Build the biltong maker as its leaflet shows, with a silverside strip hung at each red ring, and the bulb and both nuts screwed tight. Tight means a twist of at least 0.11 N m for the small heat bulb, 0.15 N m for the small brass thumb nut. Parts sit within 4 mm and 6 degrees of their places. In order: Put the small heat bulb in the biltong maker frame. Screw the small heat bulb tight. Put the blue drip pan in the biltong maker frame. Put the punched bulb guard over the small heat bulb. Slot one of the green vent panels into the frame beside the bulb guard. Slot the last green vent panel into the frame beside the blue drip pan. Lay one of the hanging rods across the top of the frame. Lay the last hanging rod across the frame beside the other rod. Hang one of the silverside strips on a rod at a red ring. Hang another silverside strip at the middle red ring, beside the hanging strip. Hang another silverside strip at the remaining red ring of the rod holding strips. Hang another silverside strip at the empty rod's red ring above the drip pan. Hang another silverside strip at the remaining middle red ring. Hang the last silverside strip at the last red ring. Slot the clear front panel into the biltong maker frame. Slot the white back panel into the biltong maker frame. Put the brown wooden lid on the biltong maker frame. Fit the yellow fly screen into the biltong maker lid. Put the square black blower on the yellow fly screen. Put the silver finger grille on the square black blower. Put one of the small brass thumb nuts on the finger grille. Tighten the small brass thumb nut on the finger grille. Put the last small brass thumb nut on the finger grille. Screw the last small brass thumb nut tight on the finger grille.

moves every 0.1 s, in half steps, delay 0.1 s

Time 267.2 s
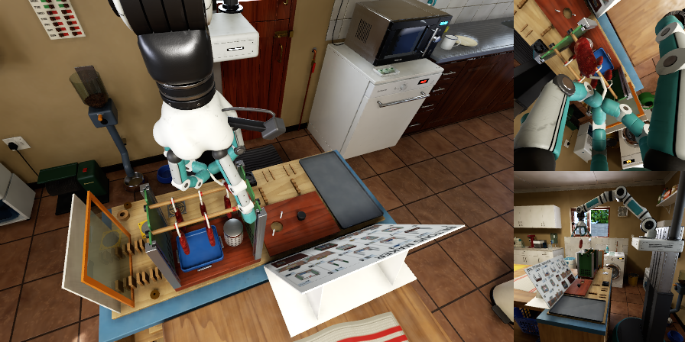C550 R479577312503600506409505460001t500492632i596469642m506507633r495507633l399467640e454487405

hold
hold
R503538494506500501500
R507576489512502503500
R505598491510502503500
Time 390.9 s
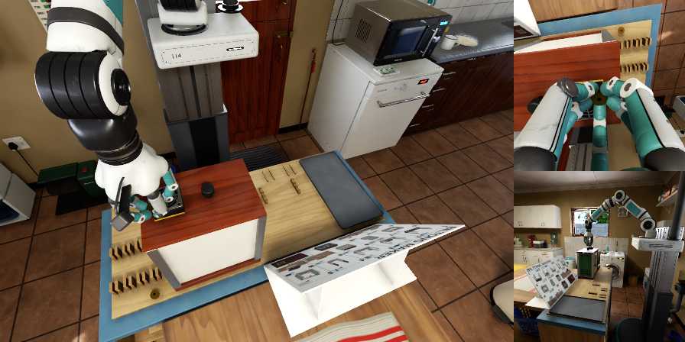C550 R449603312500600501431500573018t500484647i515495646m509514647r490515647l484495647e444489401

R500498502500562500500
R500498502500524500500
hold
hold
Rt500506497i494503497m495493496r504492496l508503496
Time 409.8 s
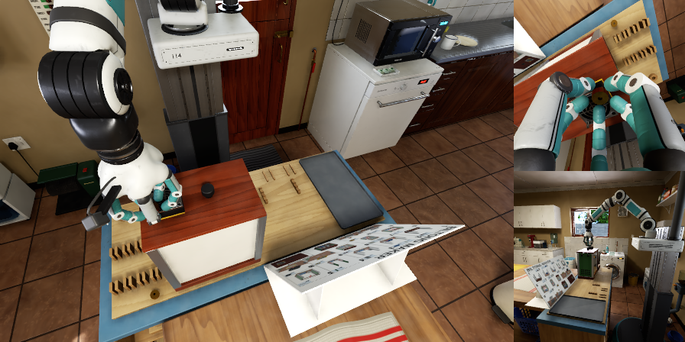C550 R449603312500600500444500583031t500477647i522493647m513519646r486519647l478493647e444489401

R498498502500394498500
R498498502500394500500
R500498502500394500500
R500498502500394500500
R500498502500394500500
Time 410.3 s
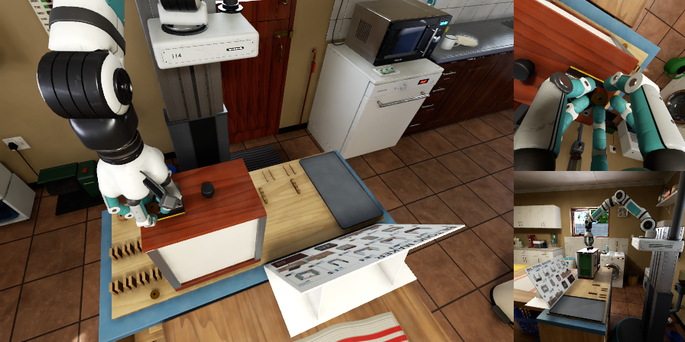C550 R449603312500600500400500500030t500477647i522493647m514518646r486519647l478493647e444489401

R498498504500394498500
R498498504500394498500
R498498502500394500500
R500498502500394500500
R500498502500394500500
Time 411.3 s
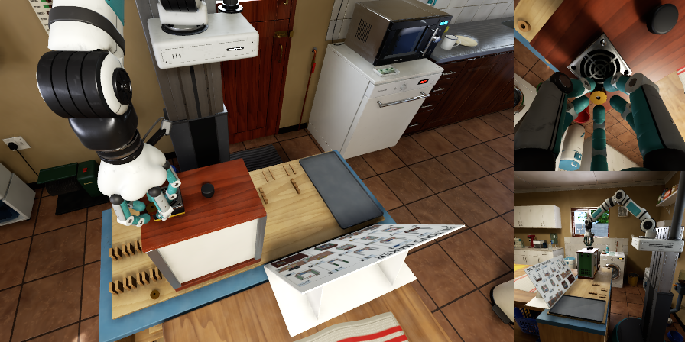C550 R449603312500600500538500407030t500477647i522493647m514518646r486519647l478493647e444489401

R498498502500396500500
R500498504500394500500
R500498504500394500500
R500498502500394500500
R498498502500394500500
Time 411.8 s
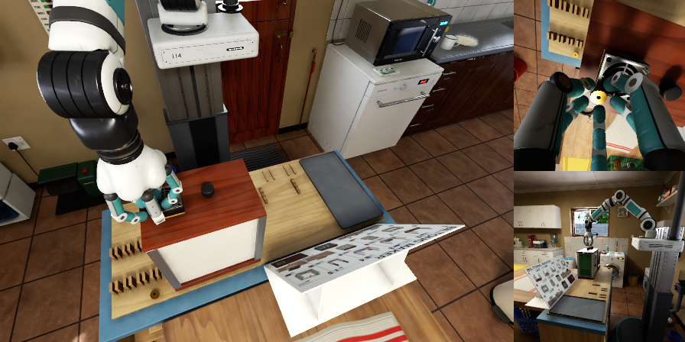C550 R449603312500600501599500488030t500477647i522493647m514518646r486519647l478493647e444489401

R498500502500394498500
R498498502500394498500
R500498502500394500500
R500498502498394500500
R500498504498418500500
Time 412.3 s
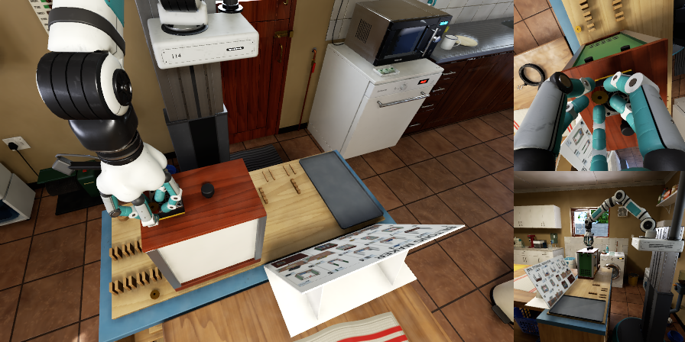C550 R449603312500600501572500569030t500477647i522493647m514518646r486519647l478493647e444490400

R498498504500460500500
hold
hold
R498498502500500500500
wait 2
R500498502t500504500i496501500m498498500r503497500l504501500
Rt500506500i494502500m497496500r504495500l505502500
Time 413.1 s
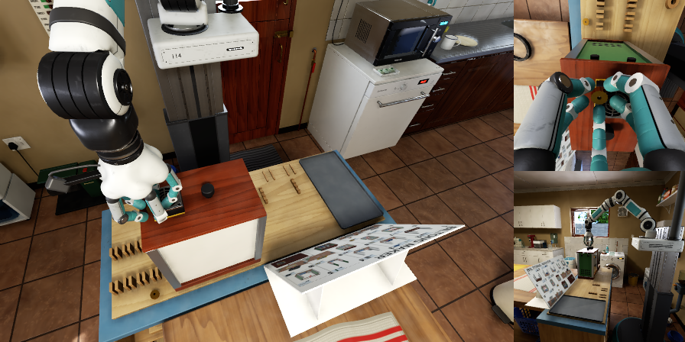C550 R449603312500600501550500587030t500477647i522493647m514518646r486519647l478493647e444489401

Rt500506500l505502500
Rt500506499i494502499m497496500r504495499l506502499
Rt500501499i498501499m497496500r504495499l506502499
Rm500499500r501499499l503501500
Rt500506497i493502496m497496497r503495496l504501497
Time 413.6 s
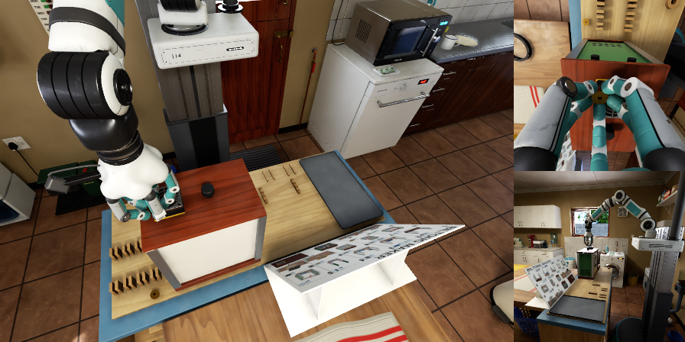C550 R449603312500600501550500586020t500482647i518494648m511514647r490514648l484495647e444489401

Rt500510495i488504494m494493494r506492494l508503494
R498498502500524500500t500509497i490503495m495494496r505493496l507503496
R500496504500564500500
R500496504498594500500t500507497r505492496l508501497
R500498502498604500500t500507496i491504495m495493495r506491495l509501495
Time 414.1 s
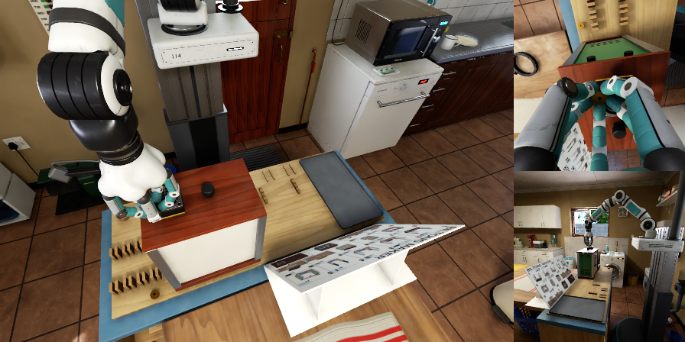C550 R449603312500600501574500567018t500484647i516494647m510514646r490514647l485496647e444490401

R500498502500606500500t500508496i490505495m494492495l510501495
R500498502500606500500t500509495i488505494m493491494r507489494l511501494
R500496502500606500500
R500496502500606500500
R500498502500606500500r507489493
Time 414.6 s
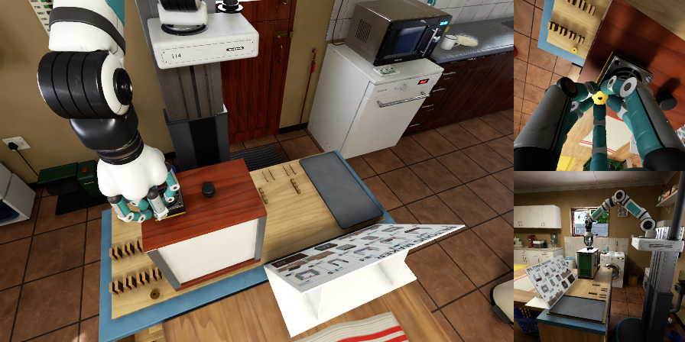C550 R449603312500600500597500477018t500484647i516494647m510514646r490514647l485496646e444489401

R498498502500606500500
R498496502500606500500
R498496502500606500500
R500496502500606500500
R500496502500606500500
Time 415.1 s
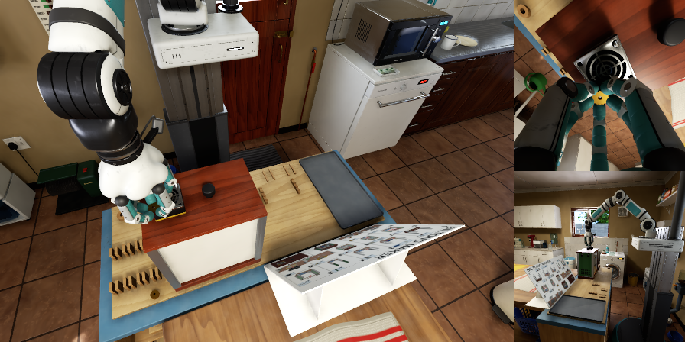C550 R449603312500600500535500406018t500484647i516494647m510514646r490514647l485496646e444489401

R498496502500606500500i488506493
R498498504500606500500
R498496504500606502500
R500496502500606502500
R500496502500606500500
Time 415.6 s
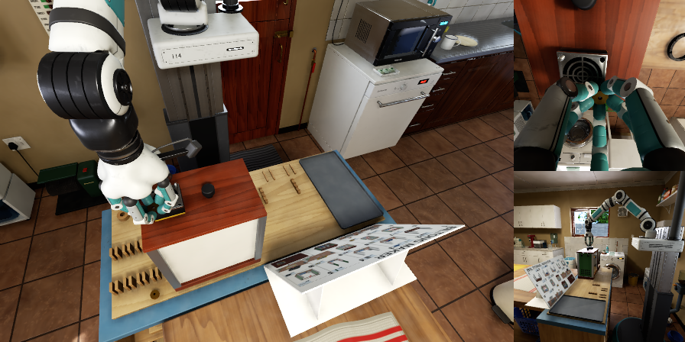C550 R449603313500600501442500419018t500484647i516494647m510514646r490514647l485496646e444489401

R498498502500606500500
R498496502500608500500
R500496502500608500500i489507493m492492494l511500494
R500496502500606500500
R498496502500606502500
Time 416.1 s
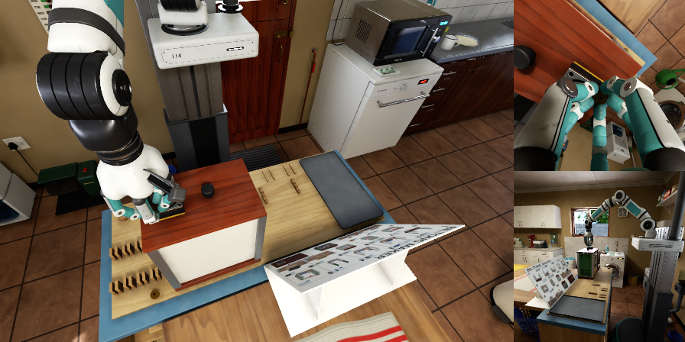C550 R449603312500600501400500503017t500484647i516494647m511514646r490514647l485496646e444490400

R498496504500606502500
R498496504498606502500
R498496502498606500500
R498496502500606500500i490510493m491493494r505488493l512497494
R498498502500584500500
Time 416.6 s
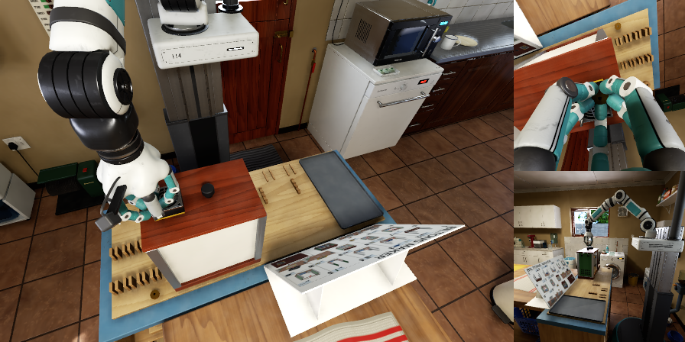C550 R449603312500600500446500584017t500484647i516493647m512512646r492515647l484498646e444489401

R500498502500542500500t500508496i490511493m489494494r503487493l513494494
R500496502500512500500
R498498502500500500500m487496494
Ri490506494r502486493l509504495
hold
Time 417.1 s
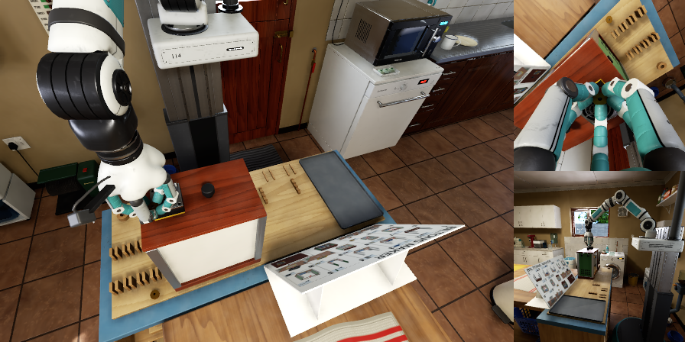C550 R449603312500600500471500596017t500485646i516497646m512513646r492515647l487491646e444489401

Ri490504495l509506495
hold
Rt501506497i492503496m490496495r504489494l508505496
Rt500502499i497501498m496498498r501495498l503502498
Rt500499500i501500500m501500500r500499500l500499500
R500498504r499500500
Rt500499500i501500500m500501500r499500500l499500500
Rr499501500l499500500
Rt500498499i502500499m500503499r498502499l498500499
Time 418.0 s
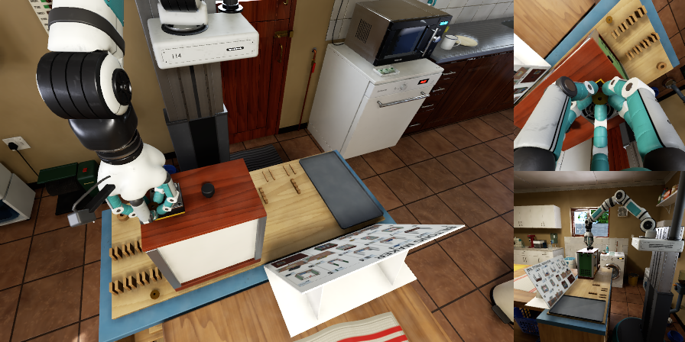C550 R449603312500600500471500596021t500483647i517496647m513514646r490517647l485491646e444489401

Rt500494499i505498499m502506499r497503499l495499499
Rt500494500m502506500r497502500l494500500
Ri503497501m501504501l495501501
Ri501498501m499501501r499500500
Rm499499501l499501501
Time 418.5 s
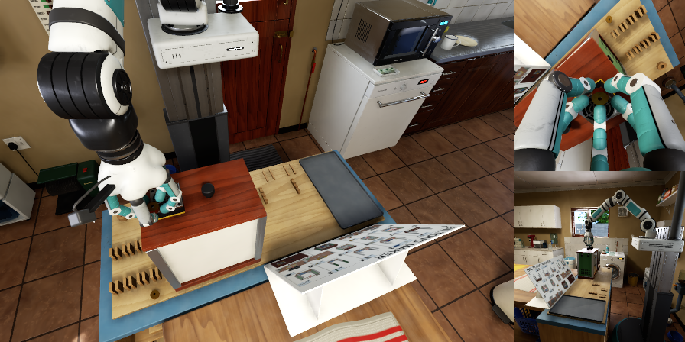C550 R449603313500600501471500596031t500477646i522493647m515520646r487519647l479492646e444489401

Rm499499500
hold
Rl500501500
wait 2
R500488502t500497500i503499500m502502500r498502500l497499500
R500478502
R500468502r498502500
R498462504
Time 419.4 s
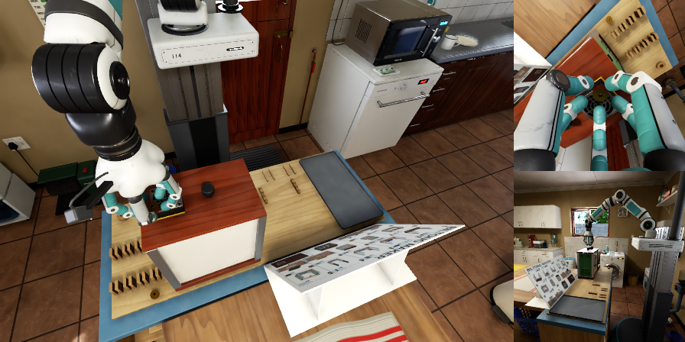C550 R449600313500600500471500596035t500474647i524492647m515520646r486520646l476492647e444489401

R498456502
R498458502
R500474502
hold
hold
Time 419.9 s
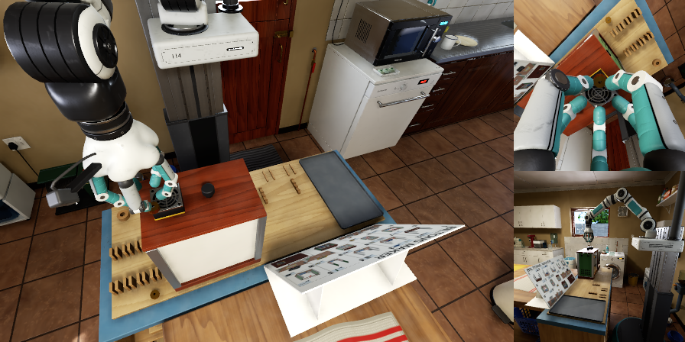C550 R449592313500600500471500596036t500474647i525492647m515521647r485521646l476492647e444486405

hold
hold
R498498504 B499495502
B499487506
B498477510
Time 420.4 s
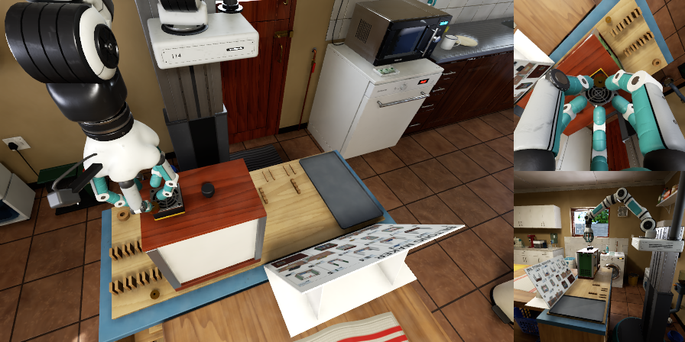C550 R449592313500600500471500596036t500474647i525492647m515521647r485521646l476492647e443486404

B497467513
B496458516
B496452520
B496446522
B495441524
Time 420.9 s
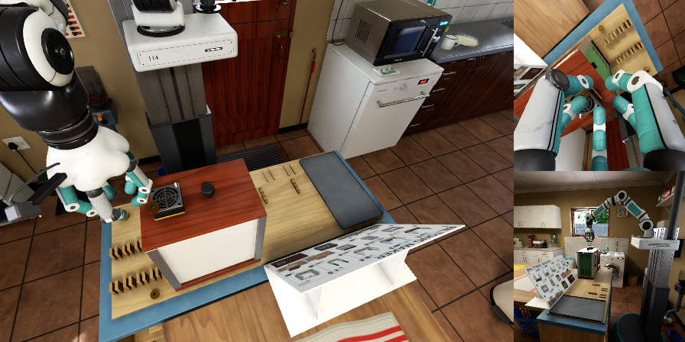C550 R438592308500600500465500594036t500474647i525492647m515521647r485521646l476492647e429486400

B495438526
B495437527
B495437526
B495438525
B495441524
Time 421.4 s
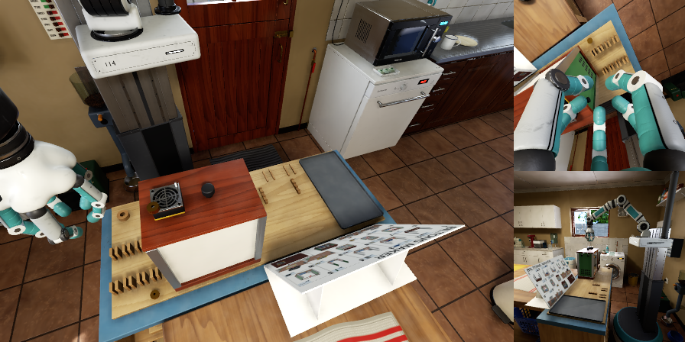C550 R423592299500600500456500590036t500474647i525492647m515521647r485521646l476492647e405486390

B495445523
B496452520
B497459517
B497467514
B497476510
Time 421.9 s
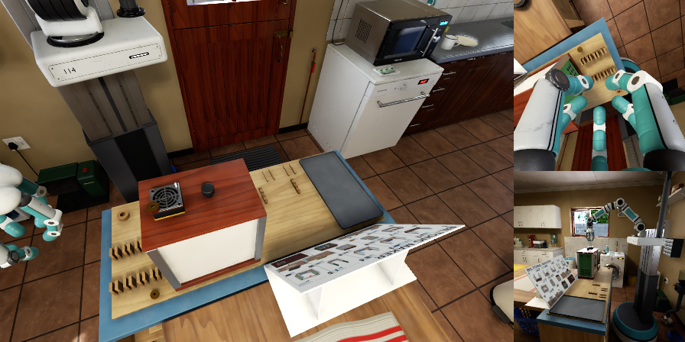C550 R411592290500600501450500586036t500474647i525492647m515521647r485521646l476492647e386486379

B498486506
hold
hold
hold
hold
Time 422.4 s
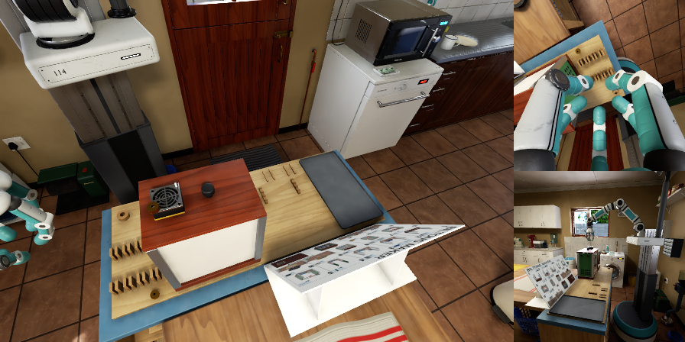C550 R410592289500600500448500586036t500474647i525492647m515521647r485521646l476492647e381486377

hold
R496508499500482500500t500502500i498501500m498498500r501498500l502501500
R501518498502460501500t500503499i496501498m497497498r502497498l504501498
R503526499503446499500t500506497i491503496m495493496r505493496l509503496
R501528496503438499500t500501500i499500500m499500500r500500501l501500500
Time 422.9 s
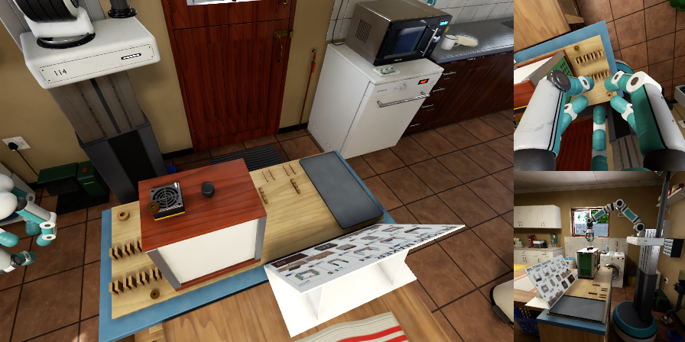C550 R410595289500600501433499574031t500476646i522493646m513518646r486519645l478493646e382487376

R500530496503434499500t500502500i497501500m499498500r501498500l503501500
R501530496503434499500t500504499i495501498m497496498r503495498l505502498
R501530496503434497500t500499501i501499501m501501501r500500501l499500501
R501530496503434497500i504498502m502503502r498503502l495499502
R501530496503434497500
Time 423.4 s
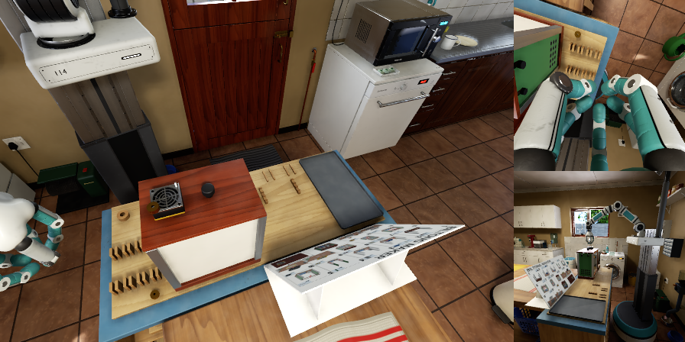C550 R410603287500600504403499523024t500479646i518494645m511516645r488516645l482494645e383492371

R501530496503434497500l497499501
R501530496503434497500
R501530496503434497500i501500500
R501528496504432495500
R501526496504432495500
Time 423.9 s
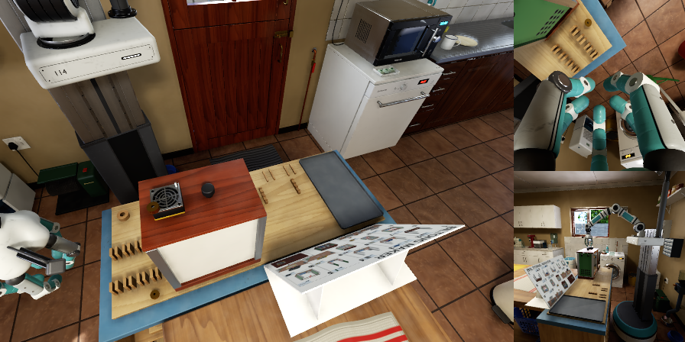C550 R411613286499600508410502456030t500477647i522492647m513518646r486519647l478493647e385499365

R499524497502434494500
R501522498502434494500
R501518498502434494500
R503518499504434495500
R506522500504434495500
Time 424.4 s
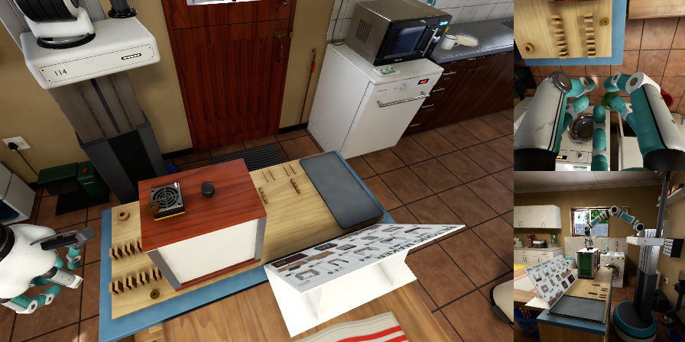C550 R412618285498600509447507416030t500477647i522493647m513518646r486519647l478493647e386503363

R511528500505434493500
R517540500505434491500
R523554500505434491500
R533568504507434492500
R538576506509436493500
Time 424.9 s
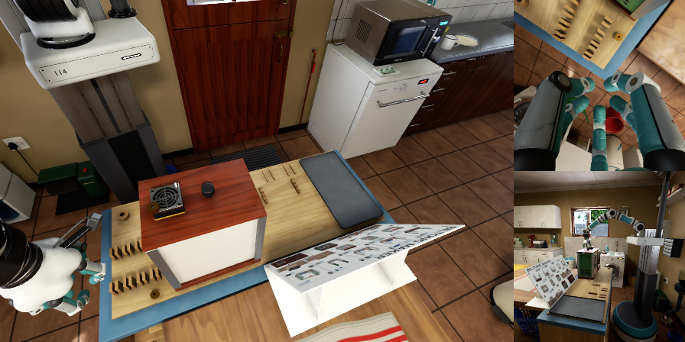C550 R417629284498599513505514401030t500477647i522493647m513518646r486519647l478493647e389512358

R540580507510436491500
R541580505511436489500
R541578505509436486500
R538576506509438486500
R534568506509444488500
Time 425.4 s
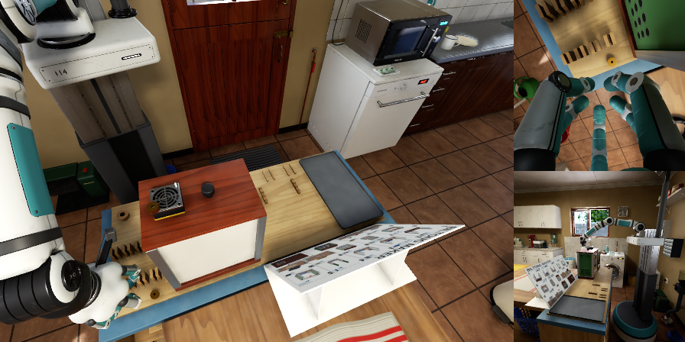C550 R428651285497598522561519423030t500477647i522493647m513518646r486519647l478493647e396534353

R528560504506454489500
R520544503504466491500
R514528503503476493500
R506512502501488496500
hold
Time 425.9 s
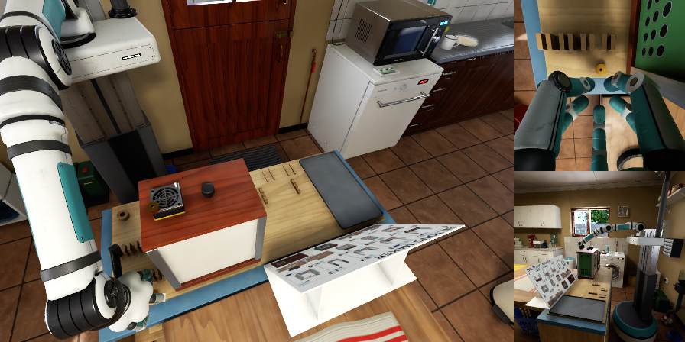C550 R434664286496597526585517450030t500477647i522493647m513518646r486519647l478493647e400554352

hold
R499496502500500500500
hold
hold
R496536516
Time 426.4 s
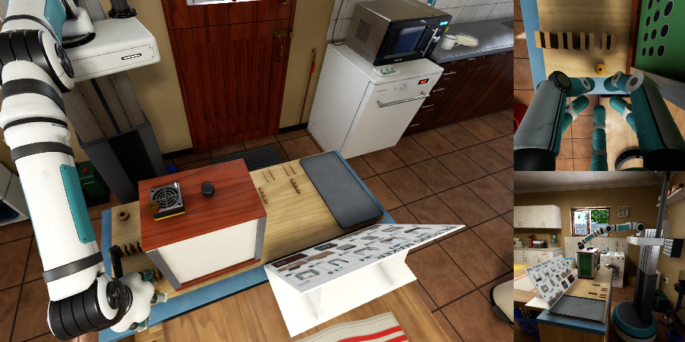C550 R435664286496597526585517450030t500477647i522493647m513518646r486519647l478493647e400556353

R494574528
R495582530
R497564520
R496546516
R496530511
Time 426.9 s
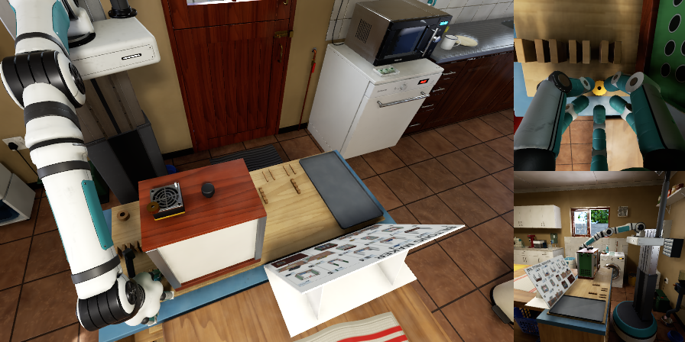C550 R434680291496596526585517450030t500477647i522493647m513518646r486519647l478493647e400565354

R496512505
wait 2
Rl498500501
Rt500502500i499501500m499499500r501499500l500500501
Rt500505500i495502500m497496500r503496500l503501501
R499498504500500500500t500505500
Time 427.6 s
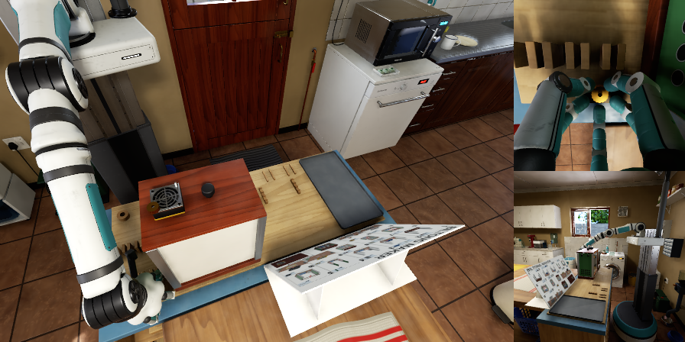C550 R434683292496597525585517450029t500478647i522493647m513518646r487518647l480493646e400568354

Rt500505500i495501500m497496500r503496500l504502501
Rt500505500i495502500m497496500r503496500l504502500
Rt500500499i499500500m500499500r503495500l505502500
R497498503t500499499m501500499r501499499l505502499
R497492503t500505498i494502497m497496497r503496497l503501498
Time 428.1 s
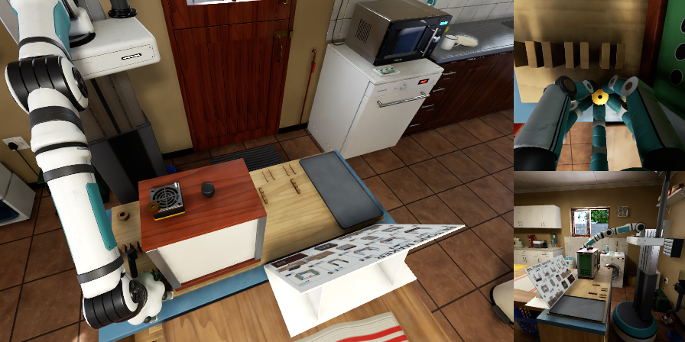C550 R434683292496597525585517450021t500481647i518494648m511515647r489514648l485495647e400567354

R497482501t500509497i489503495m494491495r506492495l507503495
R500468496r506491495l508503495
R499458491t500506497i492502496m496492496r505494496l507502496
R499456491i492502496
R499458491
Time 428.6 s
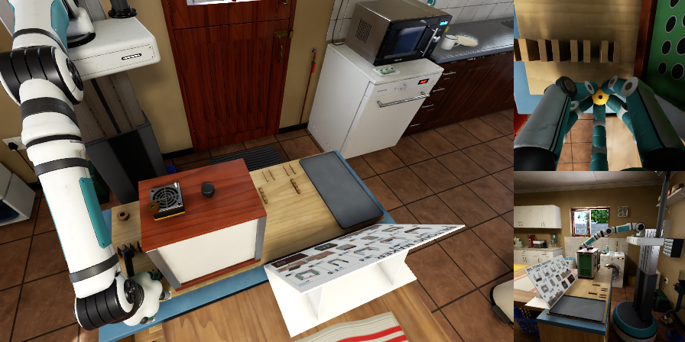C550 R434676290496597525585517450018t500483647i517495647m510515647r490514647l486495646e400563354

R500474496l506503496
R498488499t500507497i491502496
Rm495492496
hold
R497496501i490503495m495491495r505493496
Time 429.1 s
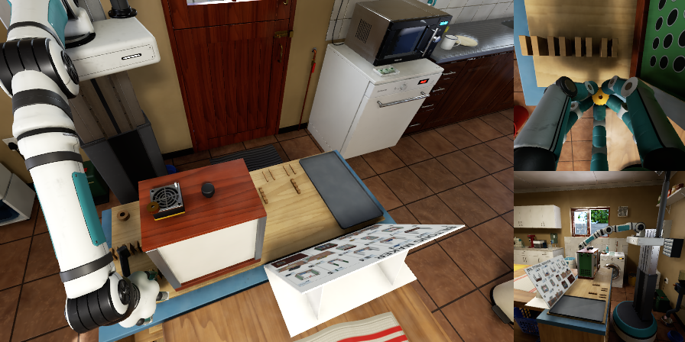C550 R434672289496597525585517450018t500483647i517495647m510515647r490514647l486495646e400559353

R498484499l507503497
R498466495498498499500
R488442493496488499500t500508496m495490495
R476426495492476499500
R470424506488462498500i489503494r505492495l508503495
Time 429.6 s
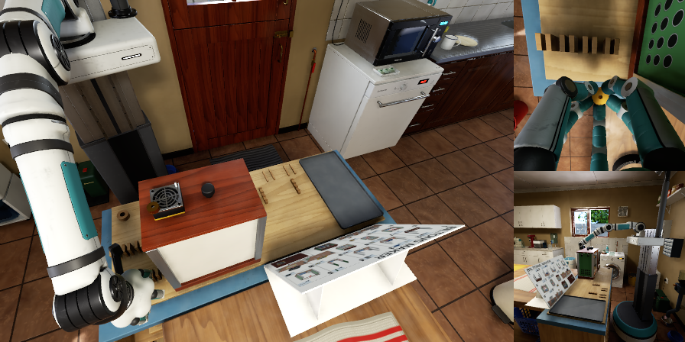C550 R433664287495597523588516455018t500483647i517495647m510514647r490514647l486495647e400552353

R464428521488452498500
R468426535488446498500m495490494
R475416544487440495500r505493496
R479410550488438498500
R477408549489438500500
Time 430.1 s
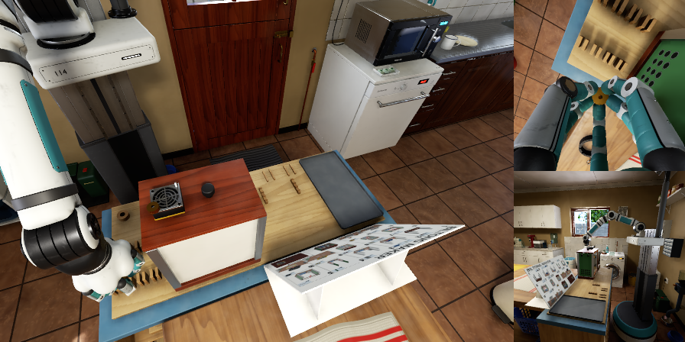C550 R425643294491599507600509499018t500483647i517495647m510514647r490513646l486495646e398518359

R479410550489438502500
R481412551490436503500t500509495m495489494l507504496
R488416549492436505500
R498420546493438508500
R511424545495438509500
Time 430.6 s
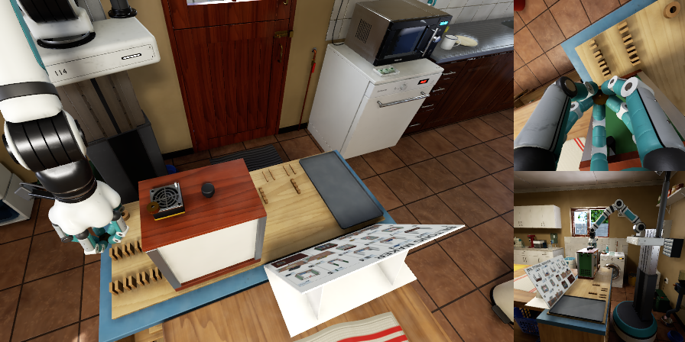C550 R421620307489599491583514554018t500484647i517495647m510514647r490514647l486495646e393490376

R522430543496438509500
R536436541498438510500
R547442539500438513500
R559448537501438513500
R569452537504438512500
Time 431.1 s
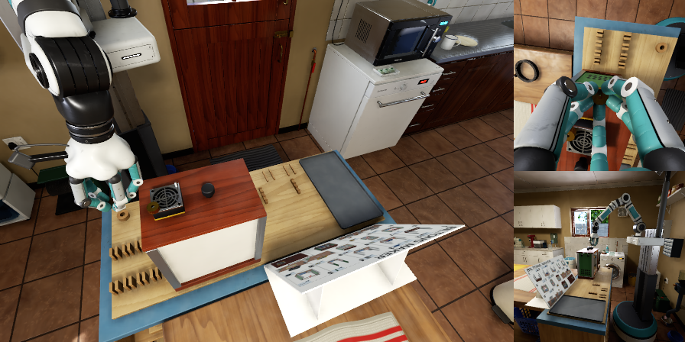C550 R431603317488597481538522590018t500484647i517495647m510514647r490514647l486495646e392478392

R576456535506438513500
R577460533506438513500
R572464531504444512500
R560468527505454510500
R543474521503464508500
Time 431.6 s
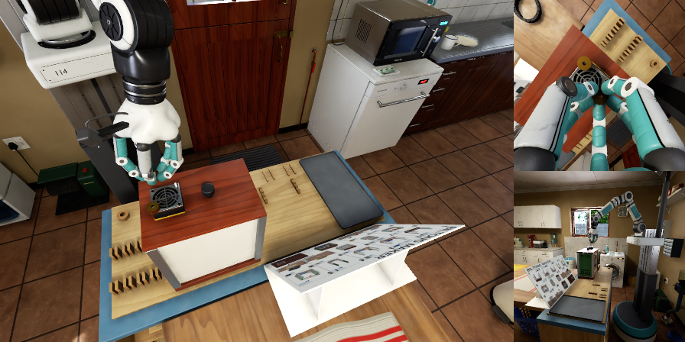C550 R451592326487597478483520597018t500484647i517495647m510514647r490514647l486495646e397477400

R529482513502474505500l506503497
R514490508501486503500
R503494503
hold
hold
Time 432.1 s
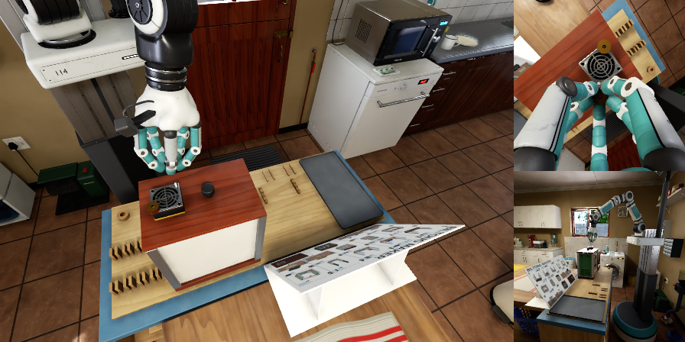C550 R457589328487597477467517593018t500484647i517495647m510514647r490514647l485495646e399477401

hold
hold
R497526501492500499500
R497550503485500501500
R496548505487500501500
R497532503490500503500
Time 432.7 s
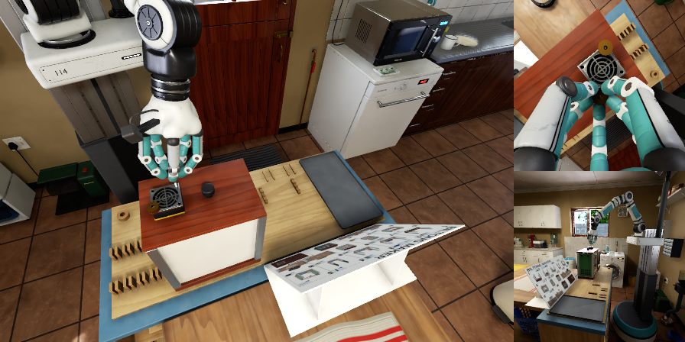C550 R457596329486595471467523592018t500484647i517495647m510514647r490514647l485495646e401478401

R497516503494500500500
hold
hold
R496496500500500500500t499509495m494488493r505493496
hold
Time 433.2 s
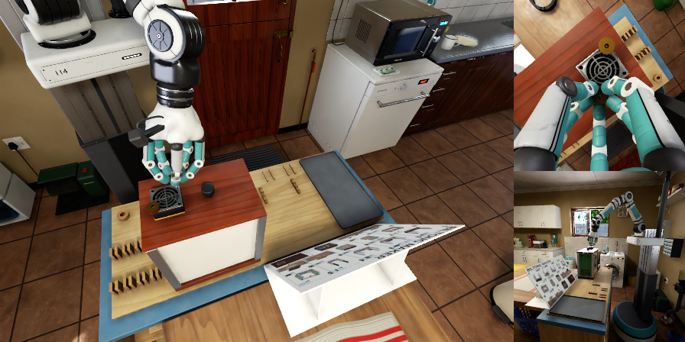C550 R457599329486594468467526591018t500484647i517495647m510514647r490514647l485495646e403479401

hold
hold
R496500500
R496504500
R496508500
R496508500
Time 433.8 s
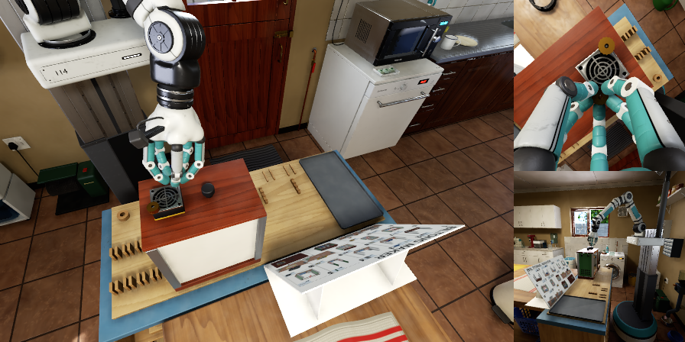C550 R457600329486594468467526591018t500484646i517495647m509514647r490514647l485495646e403479401

R496510500
R496512500
hold
R497502501500500500500
R497498501
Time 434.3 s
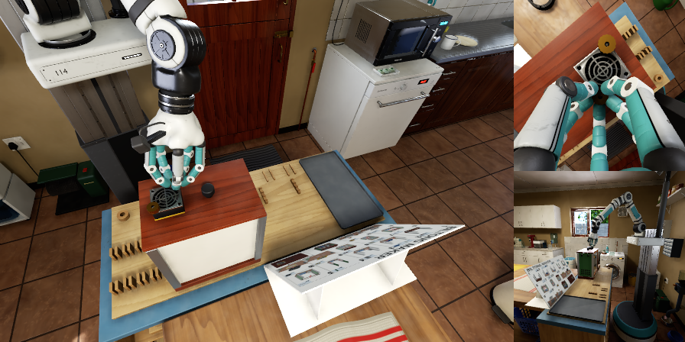C550 R457602329486594468467526591018t500484646i516495647m509514646r490514647l485495647e404480400

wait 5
Rt499506497i494502497m496492496r503495498l505502497
Rt500501499i499500499m499498499r501499499l501500499
Rt500499500i501500500m500501500r500501500l499500500
Rl499500500
Rt500499500m500501500r499501500l499500500
Ri501500500m501501500l499500500
Rt500496500i503499500m502503500r497503500l496499500
Rt500494500i506498499m504505499r496505500l493498500
Rm503503500r497504500
Ri503499500
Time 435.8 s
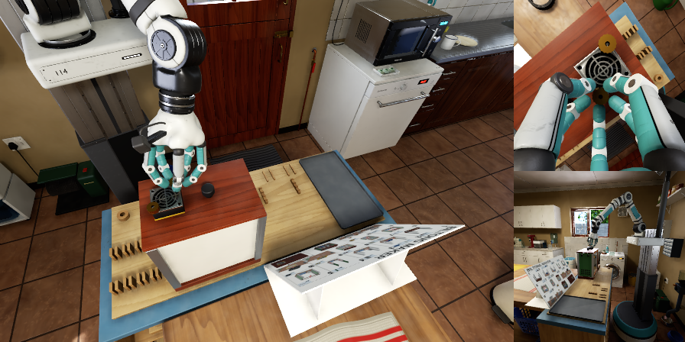C550 R457602329486594468467526591030t500477647i522493646m513519646r487518647l480493646e404480400

hold
hold
R496498499502498501500
R496498499510496497500
R494498498517492494500
R493498497522488491500
